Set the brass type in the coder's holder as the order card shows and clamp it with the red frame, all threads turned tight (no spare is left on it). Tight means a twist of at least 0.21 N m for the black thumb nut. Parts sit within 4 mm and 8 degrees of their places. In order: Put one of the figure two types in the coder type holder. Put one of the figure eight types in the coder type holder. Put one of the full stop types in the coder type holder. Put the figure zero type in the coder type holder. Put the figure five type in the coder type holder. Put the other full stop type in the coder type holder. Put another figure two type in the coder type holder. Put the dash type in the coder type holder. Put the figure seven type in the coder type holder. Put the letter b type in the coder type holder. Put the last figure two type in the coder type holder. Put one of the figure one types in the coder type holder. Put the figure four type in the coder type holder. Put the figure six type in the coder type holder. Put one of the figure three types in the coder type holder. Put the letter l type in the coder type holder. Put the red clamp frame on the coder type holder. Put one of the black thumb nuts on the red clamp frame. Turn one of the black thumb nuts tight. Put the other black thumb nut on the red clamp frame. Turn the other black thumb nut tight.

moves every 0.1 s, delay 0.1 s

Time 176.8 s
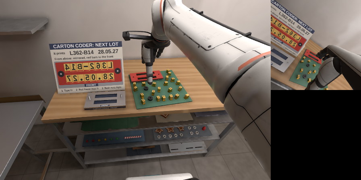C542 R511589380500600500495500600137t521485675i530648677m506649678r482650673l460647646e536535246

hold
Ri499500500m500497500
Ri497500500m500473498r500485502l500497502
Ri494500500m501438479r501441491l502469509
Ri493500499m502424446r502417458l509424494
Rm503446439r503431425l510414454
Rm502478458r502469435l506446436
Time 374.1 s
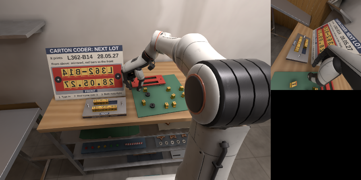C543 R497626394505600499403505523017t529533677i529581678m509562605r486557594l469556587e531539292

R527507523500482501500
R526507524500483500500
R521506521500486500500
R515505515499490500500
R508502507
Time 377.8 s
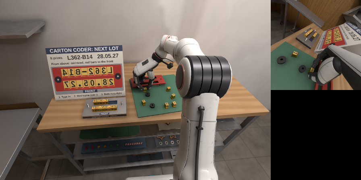C543 R509639405504600500400504493010t529535677i531571675m509562605r486557594l469556587e535549313

R501488499
R500477498
R494469496501505500500
R488469493500510499500
R483476490500514498500
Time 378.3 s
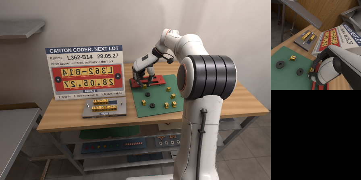C543 R507629404504600500400504499010t530535677i531571675m509562605r486557594l469556587e534547309

R480487489500517498500
R480494488500518498500
R481495489500518498500
R481496489500519498500
R482497489500519499500
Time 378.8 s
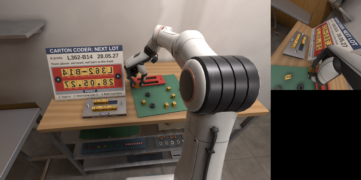C543 R497624399508600497405508531010t530535677i531571675m509562605r486557594l469556587e531540296

R483497489500518499500
R484497490500518499500
R483498490500518499500
R484498491500518499500
R485499491500518499500
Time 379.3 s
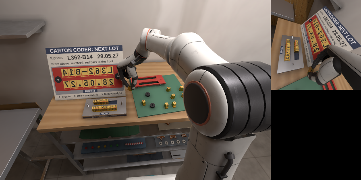C542 R487623394508599492422511562010t530535677i531571675m509562605r486557594l469556587e529536283

R485499491499518499500
R484500490499518499500
R483501490499518499500
R483502490499518498500
R483502490499518499500
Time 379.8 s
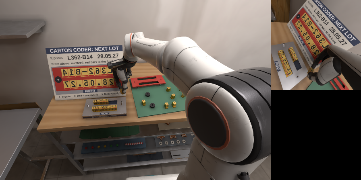C542 R477624388507599487452515586010t530535677i531571675m509562605r486557594l469556587e528535276

R482503490499518499500
R482504489498518499500
R481505489498518499500
R482505489498517500500
R485504491498514500500
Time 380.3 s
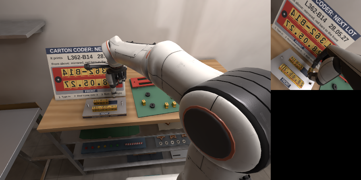C542 R467626383503598482481518597010t530535677i531571675m509562605r486557594l469556587e526535275

R490503494499510500500
R495501497
R499500498500501500500
hold
hold
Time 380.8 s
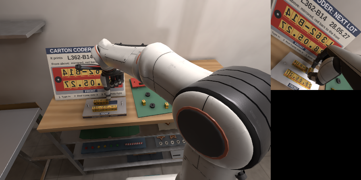C542 R463628381501598481493519598010t530535677i531571675m509562605r486557594l469556587e524535276

hold
hold
hold
R502499499
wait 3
R501503500499502498500
R501507501498503496500
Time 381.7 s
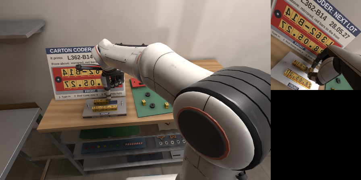C542 R463628381501598481493519598010t530535677i531571675m509562605r486557594l469556587e524535276

R500512501
R500514500
R501513498
R501509499
R501504500
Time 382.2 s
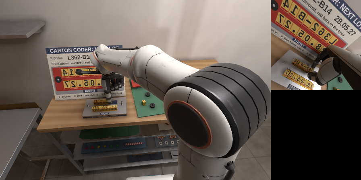C542 R463635381504598479496521598010t530535677i531571675m509562605r486557594l469556587e521536280

R501502501
R501500501
R501499501501500500500
R500499499502500500500
R499500498504500500500
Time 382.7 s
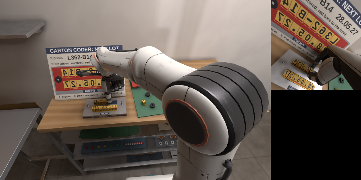C542 R463636382504598479497521598011t530535677i531571675m509562605r486557594l469556587e521536280

R499500497506500501500
R500500496507500501500
R501500496506500501500
R501499496505500501500
hold
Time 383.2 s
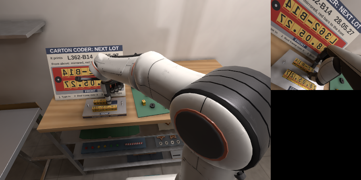C542 R463637381503599489496511599011t530535677i531571675m509562605r486557594l469556587e523535276

hold
hold
Rt502493500i501510503
Rt504490500
Rt505487499i501510502
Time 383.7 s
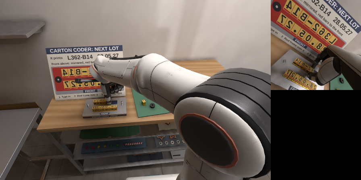C542 R463637380503600491496509600015t531532677i531575676m509562605r486557594l469556587e524535274

Rt500497500i499505501
Rt496505500i499500500
Rt492511500i499498500
Rt494510500
Rt499503500
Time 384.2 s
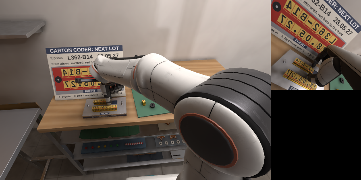C542 R463637380503600491496509600019t529531677i531581677m509562605r486557594l469556587e524535274

Rt503498500
Rt505496500i499501501
hold
Rt500499500
R501498499t498501500
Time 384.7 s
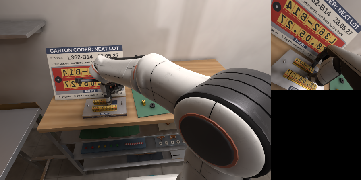C542 R463637380503600491496509600019t531532677i530581678m509562605r486557594l469556587e524535274

R501489499
R503480500500501500500
R516476504500506500500
R531478507500511500500
R541484509501516500500
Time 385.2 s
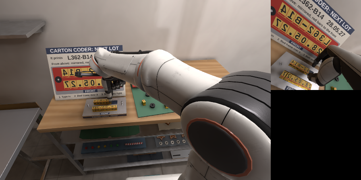C542 R469628382502600492505508600018t529533677i530581678m509562605r486557594l469556587e527534271

R544492509501518500500
R543496510500518499500
R543497510500518499500
R541499509501518499500
R539499508501518499500
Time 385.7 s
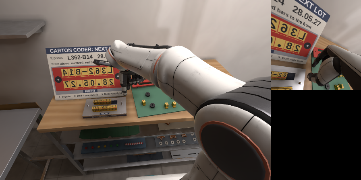C542 R490625387498600492535508593018t529533677i530581678m509562605r486557594l469556587e529534269

R538499508501519499500
R537500509500519499500
R537501508500518498500
R536501508501518498500
R536501508501519499500
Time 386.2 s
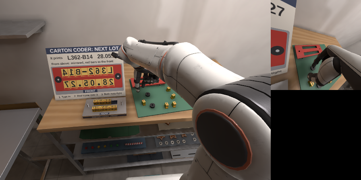C542 R511625392496600495567507574018t529533677i530581678m509562605r486557594l469556587e529534273

R537502508500519499500
R538503508500518498500
R539503509501518498500
R540505509501518498500
R541505509500518498500
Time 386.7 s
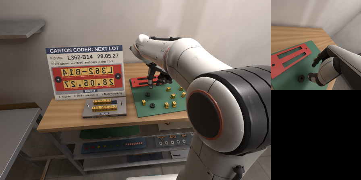C542 R533626397495600497589505546018t529533677i530581678m509562605r486557594l469556587e529536280

R542507509500518499500
R543507510501517499500
R535506508501514498500
R525504505500510498500
R513502502500505499500
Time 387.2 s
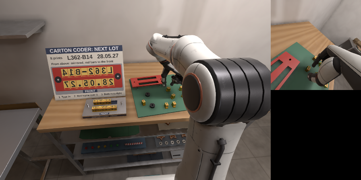C543 R551630401496600499598505521018t529533677i530581678m509562605r486557594l469556587e530538289

hold
hold
hold
hold
hold
R499500499
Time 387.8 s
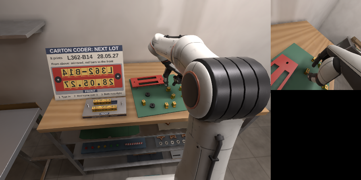C543 R553630401496600499598504518018t529533677i530581678m509562605r486557594l469556587e530539291

hold
hold
hold
R500503502501500500500
R500508504
R500514503
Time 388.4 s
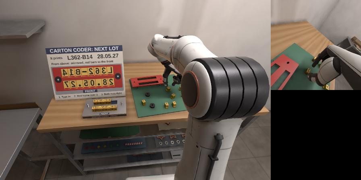C543 R553632403496600500598504518018t529533677i530581678m509562605r486557594l469556587e530539292

R501515501
R502514500
R502511499
R501506499
R501501499
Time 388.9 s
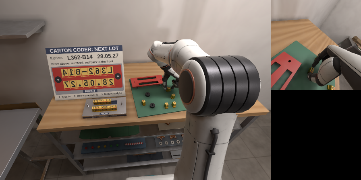C543 R553639403496600500598504518018t529533677i530581678m509562605r486557594l469556587e530540295

hold
hold
Rt500506500i500490496
hold
Rt499505500
Rt499506499i499494498
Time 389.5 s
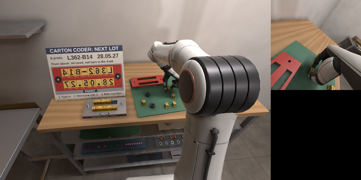C543 R553639403496600500598504518011t529536678i530574676m509562605r486557594l469556587e530540295

Rt499509498i499491496
Rt499511498i498489495
Rt500512497i499487494
Rt501513497i499487494
Rt504513498
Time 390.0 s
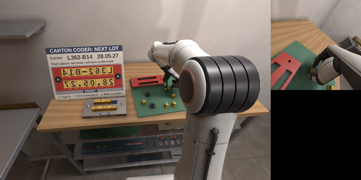C543 R553639403496600500598504518010t528537677i529572675m509562605r486557594l469556587e530540295

hold
hold
hold
R500488499
R498477499500499500500
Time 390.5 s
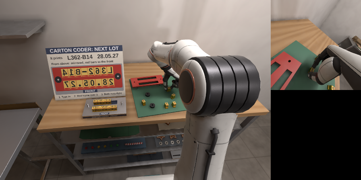C543 R553638403496600500598504518010t530536678i529572675m509562605r486557594l469556587e530540295

R489469496500495501500
R477469493500490501500
R466475490500485502500
R461487489499483502500
R460494489499482502500
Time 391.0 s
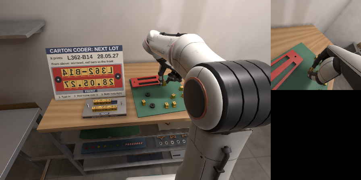C542 R541625400495600499593506535010t530536678i529572675m509562605r486557594l469556587e530537286

R461496489499481503500
R463496489499481503500
R464497490499481503500
R466498491499482503500
R466499491498482503500
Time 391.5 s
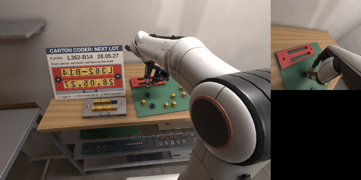C542 R520623395493600494575509566010t531536678i529572675m509562605r486557594l469556587e529535276

R466499491498481502500
R467499491499481502500
R467500491499481503500
R466501491498482503500
R464502491498481502500
